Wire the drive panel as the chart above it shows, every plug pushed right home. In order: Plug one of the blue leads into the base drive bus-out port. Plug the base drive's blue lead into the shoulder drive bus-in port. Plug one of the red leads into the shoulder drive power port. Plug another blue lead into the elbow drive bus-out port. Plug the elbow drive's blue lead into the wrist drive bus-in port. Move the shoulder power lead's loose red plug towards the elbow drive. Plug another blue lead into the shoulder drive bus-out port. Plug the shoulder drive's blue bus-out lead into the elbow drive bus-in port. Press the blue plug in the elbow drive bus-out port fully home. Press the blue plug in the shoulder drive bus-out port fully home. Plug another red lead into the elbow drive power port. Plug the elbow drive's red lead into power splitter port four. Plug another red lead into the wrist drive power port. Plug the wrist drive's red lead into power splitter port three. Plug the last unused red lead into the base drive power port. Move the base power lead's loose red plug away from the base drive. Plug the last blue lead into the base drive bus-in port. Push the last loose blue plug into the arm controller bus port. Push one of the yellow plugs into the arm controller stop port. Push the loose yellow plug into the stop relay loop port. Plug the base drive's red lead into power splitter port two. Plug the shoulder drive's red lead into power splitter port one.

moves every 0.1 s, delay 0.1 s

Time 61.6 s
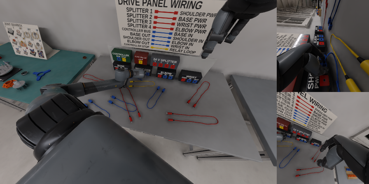C553 R552535311499600500558500582016t517524624i526569625m506544575r487540567e604505234 L509637392524563574403521514009t517473623i525440625m506456575r487460567e410586307 E535554

Li500506500
L500500500t500499500i500503499
Lt500493499i499508497m500500498r500500499
L500500500t500491498i499509496m500500497r500500497
Lt501491498m500500497
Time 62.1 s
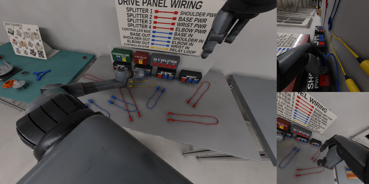C553 R552535311499600500557500582016t517524624i526569625m506544575r487540567e604505233 L509637392524563574403521514006t516472623i524445625m506456574r487460566e410586306 E535554

R501500499 L501500500t501491498i499509497m500500497r500500497
Lm500500497r500500497
Lm500500497r500500497
Lt502491498m500500497r500500497
hold
L502499500499498500500m500500497r500499497
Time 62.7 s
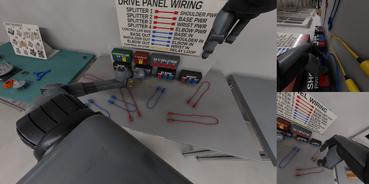C553 R552535311499600500557500582016t517524624i526569625m506544575r487540567e604505233 L509637392524563574403521514005t516472623i524445625m506456569r487460561e410586306 E535554

L503499501498495499500t501492498i499507497
L503500501499495499500t501497499i500503499m500499500r500501500
Lt500501500i500499500m500500502r500501502
Lt500501500i500498500
R500500501 Lt500501500i500498500
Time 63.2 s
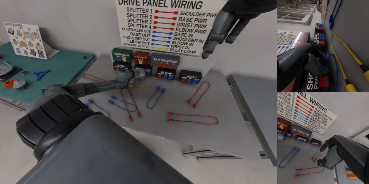C553 R552535311499600500558500582016t517524624i526569625m506544575r487540567e604505233 L510637392521564574403522508007t517473623i524445625m506455567r487460559e411587307 E535554

Lt500502500i500498500
Lt500504500i500496500
hold
Lt500501500i501494500m500500502r500500502
Lt500498500i500494500m500500504r500500504
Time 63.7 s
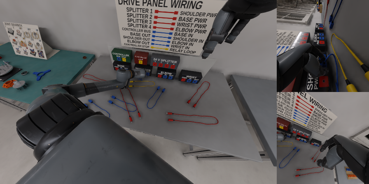C553 R552535311499600500557500582016t517524624i526569625m506544575r487540567e604505233 L510637392521564574403522508013t516477623i525440625m506456568r487460560e411587307 E535554

Lt500496500m500500505r500500505
L497498497500503500500t500496500i500498500m500500504r500500504
L494496494501506500500i500502500m500500503r500500503
L495496495501505500500t500495500i499505500
Lt500495500
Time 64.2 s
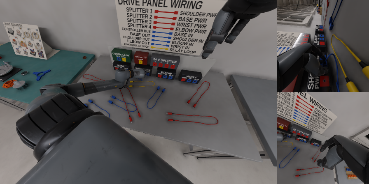C553 R552536311499600500557501582016t517524624i526569625m506544575r487540567e604505233 L509636391524564573403522512012t517473623i525435625m506456574r487460566e409586306 E535554

Li499505500
Lt500496500i499505500
L500500500t500501500
Lt501494498i500506497m500500499r500500499
Lt502486495i499512494m500500497r500500497
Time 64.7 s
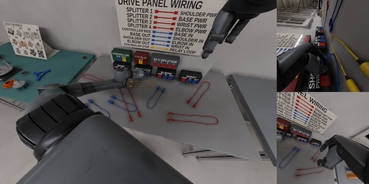C553 R552535311499600500557500582016t517524624i526569625m506544575r487540567e604505233 L509636390525563573404522514005t516470624i525441626m506456575r487460567e409585306 E535554

Lt503479493i499517492
Lm500500497r500500497
Lt503482494m500500497r500500497
Lm500500497r500500497
Lm500500497r500500497
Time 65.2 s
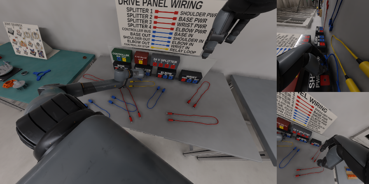C553 R552535311499600500557500582016t517524624i526569625m506544575r487540567e604505233 L508636391525563573404522514003t515468623i524443624m506456570r487460563e409586305 E535554

Lt504478492i498520491m500500497r500500497
L501500502t506466484i497532481m500500497r500499498
L502500505t508458477i497539473m500500497r500499498
L503500508t509458476
L504500512t509457476i497539473m500499498r500499499
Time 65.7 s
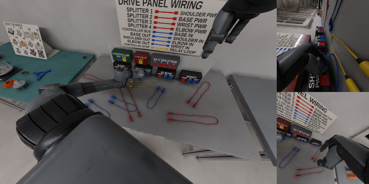C553 R552535311499600500557500582016t517524624i526569625m506544575r487540567e604505233 L509636391525564573404522514001t515467622i524443624m506456566r487459558e409586306 E535554

L505501514t509458476i497539472r500499499
L504501515r500499499
L504501515
L504501514
hold
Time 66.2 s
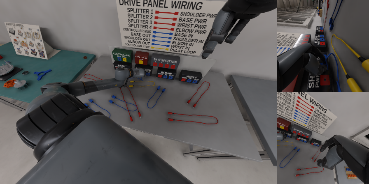C553 R552535311499600500557500582016t517524624i526569625m506544575r487540567e605505234 L510636394526564573404523514001t514467622i524444624m506455564r487458557e411586309 E535554

L502501510
L502501510t507465483i497533480
L501500505t503486495i499514494
L500500500t500501500i500499500
L500500499i500499500
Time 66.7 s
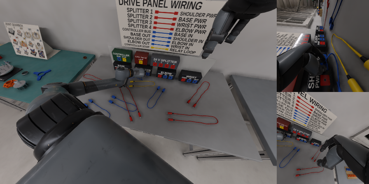C553 R552535311499600500557500582016t517524624i526569625m506544575r487540567e605505234 L510636393525564573404523514002t513467622i524444624m506455564r487458557e411586308 E535554

R500500501 L499499499t501500500i500498500
R499499499 L498497497t501500500i500498500
L498494494t500502500i500496500
L498490490t500503499
L497486486t500503499i500497500m500500501
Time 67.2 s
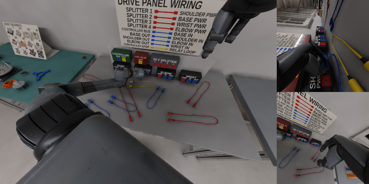C553 R552535311499600500558501582016t517524624i526569625m506544575r487540567e604505233 L509635391525563573404522514007t514471623i525440624m506455564r487458557e409585306 E535554

L494486477500499500500t502505501i501495501m500501505r500501505
L491488468500497501500i500495501m500502507r500502506
L487481466500496501500t502502501i500495501m500501507r500502506
L485470469500495501500t502500500m500500506r500501505
L485461481501494501500
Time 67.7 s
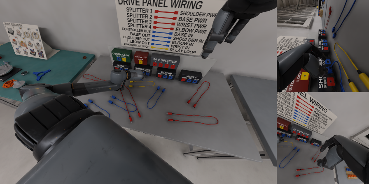C553 R552535311499600500557501582016t517524624i526569625m506544575r487540567e604505233 L504627378522564574403522510015t515476623i525433625m506457571r487460563e400578299 E535554

R501500500 L486455494501494501500t501500500r500500502
L487453504500494501500m500500501r500500501
L487452509500494502500
L487452511500494502500
R500500499 L488452511501494501500
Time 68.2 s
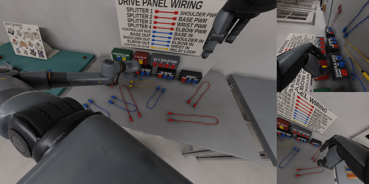C553 R552535311499600500557501582016t517524624i526569625m506544575r487540567e604505233 L496603375512564576402520500016t517476623i525432625m506456575r487460566e393554295 E535554

L489454511501495501500e500471493
L489459510501496501500e498481491
L490466508501497501500e497489491
L492474506e498494493
L495485504e499497496
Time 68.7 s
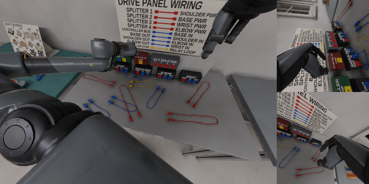C553 R552536311499600500558500582016t517524624i526569625m506544575r487540567e604505233 L489581381506563577402518492016t517476623i525432625m506456575r487460566e392540291 E535554

L498494501500499500500
hold
hold
hold
hold
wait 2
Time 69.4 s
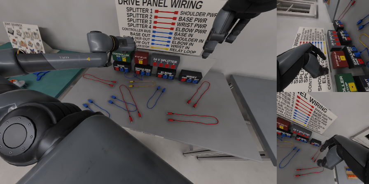C553 R552535311499600500557500582016t517524624i526569625m506544575r487540567e604505233 L488576382505563577402518491016t517476623i525432625m506456575r487460566e391538290 E535554

hold
B500500496
B500500483
B500500465
R502500499 B500500452
L503499499 B500500453
B500500468
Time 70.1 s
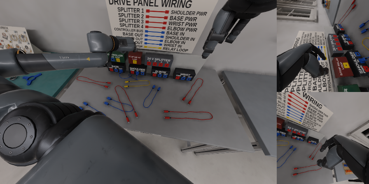C553 R552535311499600500558500582016t517524624i526569625m506544575r487540567e605505233 L488576382505563577402518491016t517476623i525432625m506456575r487460566e392538290 E535554

B500500488
R496499501 L496501501
L495501501
hold
hold
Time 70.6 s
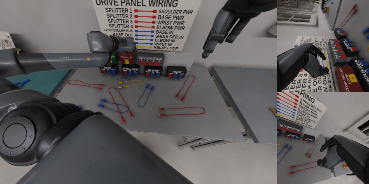C553 R552535311499600500557500582016t517524624i526569625m506544575r487540567e605505233 L488576382504563577402518491016t517476623i525432625m506456575r487460566e392538290 E535554

hold
hold
hold
hold
hold
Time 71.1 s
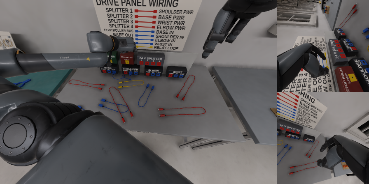C553 R552535311499600500557500582016t517524624i526569625m506544575r487540567e604505233 L488576382504563577402518491016t517476623i525432625m506456575r487460566e391538290 E535554

E498497
E489483
E479466
E475459
E482469
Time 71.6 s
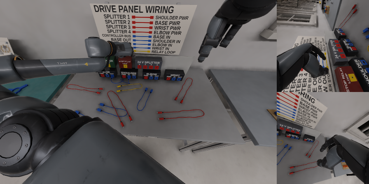C550 R549536312499600500554500584016t517524624i526569625m506544575r487540567e604506236 L482577380502563578402518487016t517476623i525432625m506456575r487460566e389540285 E533550

hold
hold
hold
hold
hold
hold
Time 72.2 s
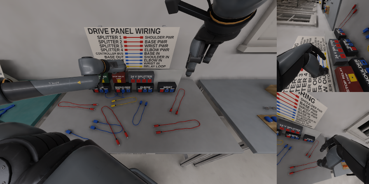C544 R543539314499600500549500587016t517524624i526569625m506544575r487540567e603508242 L472580378497563577403518481016t517476623i525432625m506456575r487460566e386542277 E530544

Li500499500
Lt500505501i501493501
Lt500516502i502481502
Lt500528500i503471500
Lt500530498i503472497
Lt500521497
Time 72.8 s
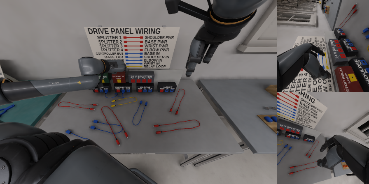C544 R543539314499600500549500587016t517524624i526569625m506544575r487540567e603508242 L472580378497563577403518481050t517497625i528406627m506456575r487460566e386542277 E530544

hold
hold
hold
L500506491500507500500t500497501i499507501
L500513482500513500500t500492501i499513501
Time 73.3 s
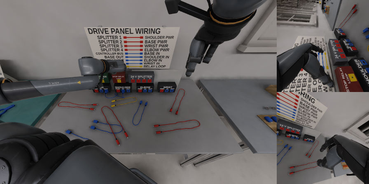C544 R543539314499600500549501587016t517524624i526569625m506544575r487540567e603508242 L472580377498563578403518482070t517512622i529395624m506456575r487460566e386542277 E530544

L500515478500516500500t500489502i499514499
L500513481500515500500t500489500i499512493
L500511486500513501500t500490496i499512486
L500511488500513501500t500490491i499511487
L500511487500513501500t500488485i499511492
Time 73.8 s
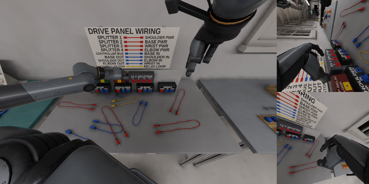C544 R543539314499600500549500587016t517524624i526569625m506544575r487540567e603508242 L473587368518563576402518508041t517495622i527419614m506456575r487460566e383546269 E530544

L501509487499512500500t500489488i499510497
L500509486499513500500t500490493i499506499
L499515481499521501500t500492498i500502499
L500521475499531501500t501492498i499510497m500500499r500499499
L502522472499537500500t500499499i500501500m500500501r500500501e507536514
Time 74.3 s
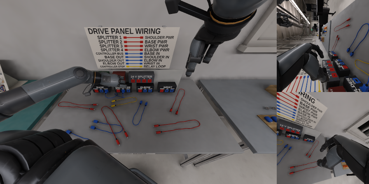C544 R543539314499600500549500587016t517524624i526569625m506544575r487540567e603508242 L474594359540563566409517539020t517479608i526430609m506456575r487460566e382559266 E530544

L502522472499538500500t500499500i500499501m500500501r500500501e508522521
L501523474499538500500t500497499i500502499m500500499r500500499e509513528
L502523474499538501500t500501500i500499500m500499500r500499500e510506533
L502523475499537501500t500500501r500500501e512502536
L501522476500537501500t500500501m500500501r500500501e516511535
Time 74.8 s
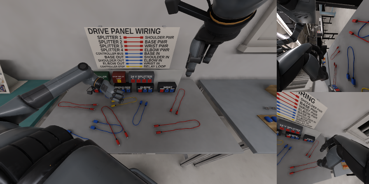C544 R543539314499600500549500587016t517524624i526569625m506544575r487540567e603508242 L477606342574562524456518588016t517477607i526434608m506456575r487459566e387572277 E530544

L502522476500537502500e520518534
L503523475500537502500e522516534
L504524473500537502500e523510534
L505525472500537502500e524511531
L506525471500537501500e526518526
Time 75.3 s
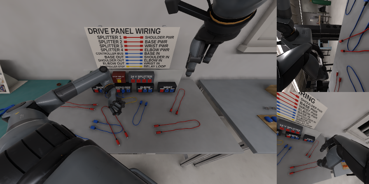C544 R543539314499600500549500587016t517524624i526569625m506544575r487540567e603508241 L479618326573562471522518596016t517476608i526432608m506456575r487460567e397579295 E530544

L508526468500537501500e526514525
L509528466500534501500e524502526
L508529467501530501500e522494526
L505527473501521501500e516494519
L503524482500510501500e509497510
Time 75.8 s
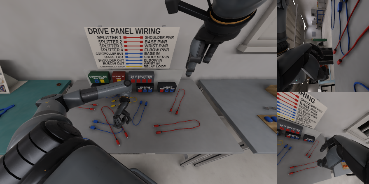C544 R543539314499600500549500587016t517524624i526569625m506544575r487540567e603508242 L482632307542563434574518565016t517476608i526432608m506456575r487460567e410582309 E530544

L501515490e503499503
L500506496e500499500
hold
L500500500
hold
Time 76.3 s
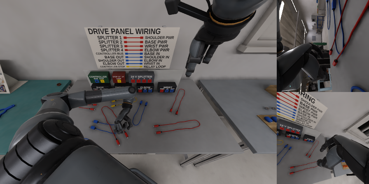C544 R543539314499600500549500587016t517524624i526569625m506544575r487540567e603508242 L483638304538563432577519561016t517476608i526432608m506456575r487460567e412582311 E530544

hold
hold
L500500501
hold
hold
L501509499t500498500i500501501
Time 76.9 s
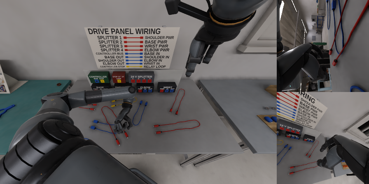C544 R543539314499600500549500587016t517524624i526569625m506544575r487540567e603508242 L483638304538563432577519561016t517476608i526432608m506456575r487460567e412582311 E530544

L500519499i500501500
L500523500500499499500t500496499i500503499m500500498r500500498
L500521500t500500499i500501500m500500499r500500499
L500517500t500498499i500502499m500500499r500500499
L500512500t500500501i500500501m500500501r500500501
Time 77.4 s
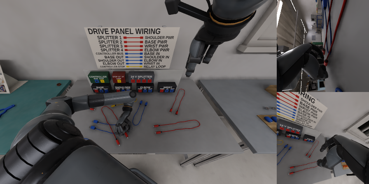C544 R543539314499600500549500587016t517524624i526569625m506544575r487540567e603508242 L483648304539562432577519562012t518473607i526434608m506456574r487460566e414587310 E530544

L500507500t500500501i500501500
Li500500501
hold
Lt500499500i500502500
Lt500496500i499505500
hold
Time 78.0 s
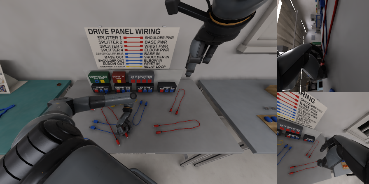C544 R543539314499600500549500587016t517524624i526569625m506544575r487540567e603508242 L483650304539563433577518562011t517472607i526434609m506456575r487460566e415588310 E530544

hold
Lt500498500i499504500
Li499504500
Lt500504500i499504500
Li499504500
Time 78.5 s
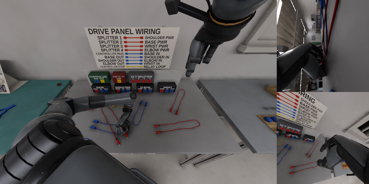C544 R543539314499600500549500587016t517524624i526569625m506544575r487540567e603508242 L483650304539563433577519562004t517468607i525439608m506456575r487460566e415588310 E530544

Li499504500
Li499504500
Li499504501
Li499504501
Li499504501
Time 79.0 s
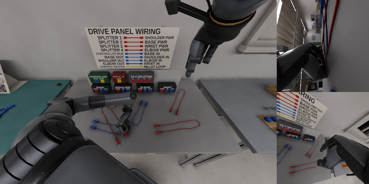C544 R543539314499600500549500587016t517524624i526569625m506544575r487540567e603508242 L483650304539563433577519562007t517472607i525443608m506456575r487460566e415588310 E530544

Li499505500
hold
Lt500499500i500501500
Lt501496499i500502499m500500499r500500499
Lt501494498i500504498m500500497r500500497
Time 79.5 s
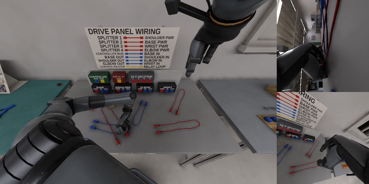C544 R543539314499600500549500587016t517524624i526569625m506544575r487540567e603509242 L482650304539563433577518562006t517472608i525446609m506456575r487460566e415588310 E530544

hold
Lt500495499i499506498m500500497r500500497
Lm500500497r500500497
Lm500500497r500500497
Lm500500497r500500497
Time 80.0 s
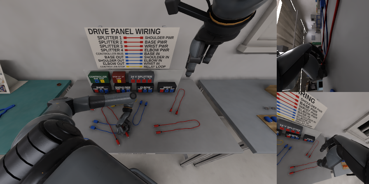C544 R543539314499600500549500587016t517524624i526569625m506544575r487540567e603508242 L483650304539563433577518562003t517470607i525445609m506456571r487459562e415588310 E530544

L501502500t501494497i499508496m500500497r500500497
L501500500t502489495i499512493m500500497r500499498
L501495500t503486494i499515491m500500497r500499498
L501484501500500500500m500500497
L499473504500498500500t503489496i499512493m500499498r500499498
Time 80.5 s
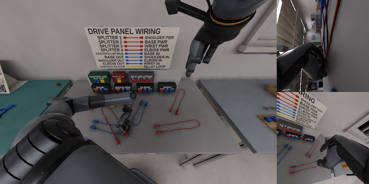C544 R543539314499600500549500587016t517524624i526569625m506544575r487540567e603508242 L483649304539563433576518562002t516469607i525446609m506456566r487459558e414588310 E530544

L493467513499490501500t502493498i499508496m500499498
L488468523498480502500t502492497i499510494r500499499e479469497
L485479530498472502500t503490496i499511493e477469492
L485490532497467502500t503488495i499512492e478473488
L485497531497465501500t504487494i499514490e480475486
